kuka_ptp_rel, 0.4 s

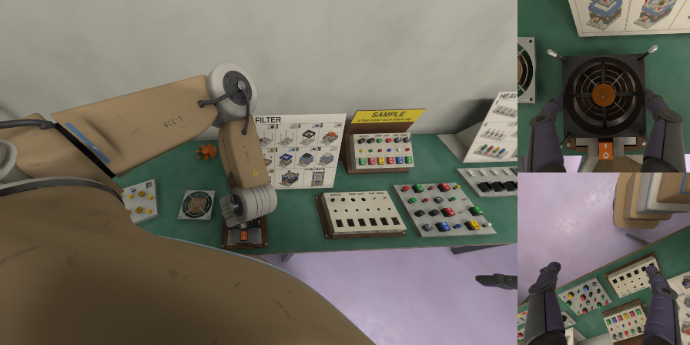R joints 148 59 -130 135 -79 27 69, 271 -365 312, 0 0 -100, 0 100 0, 126, tips 0 -74 146, 0 74 147. L joints 87 -7 -138 122 -70 -34 -18, 265 194 52, 30 18 -94, 51 -86 0, 115, tips 0 66 147, 0 -66 148. Torso joints 586. Base. Head 28 55. Camera 80 32 645, 50 27 -82, 47 -88 0

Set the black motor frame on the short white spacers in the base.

R: PTP_REL {A1 -0.04, A2 -0.06, A3 0.01, A4 -0.05, A5 0.03, A6 0.00, A7 0.01}
L: PTP_REL {A1 -0.77, A2 0.14, A3 -0.24, A4 -1.19, A5 0.63, A6 -0.03, A7 -1.18}
L: GRIP(126.1)
L: SET_thumb({thumb_x 0.0, thumb_y 11.9, thumb_z -1.8})
L: SET_index({index_x 0.0, index_y -12.5, index_z -1.8})
